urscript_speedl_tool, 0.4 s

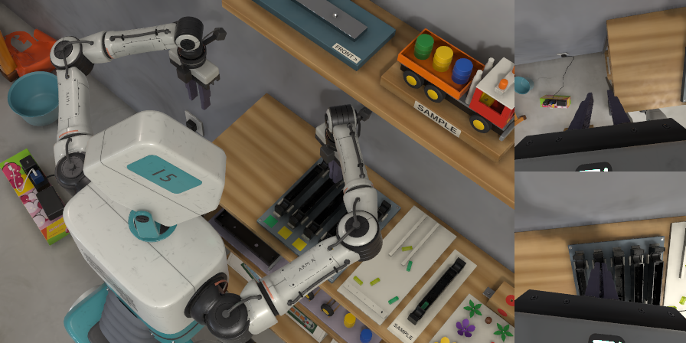R 165 1683 965, 2 100 0, 55 -1 -83, 4. L -185 1602 1151, 0 100 0, 74 0 -68, 35. Base. Camera 1734, -2 86 50, 100 2 0

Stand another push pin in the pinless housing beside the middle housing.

speedl(in_tool([0.001, 0.003, 0.000, 0.00, 0.00, 0.20]), a=5) # right
rq_move(244) # right
speedl(in_tool([0.000, 0.000, 0.000, 0.00, 0.00, 0.00]), a=5) # left
rq_move(186) # left
set_base([0.000, 0.000, 0.000])
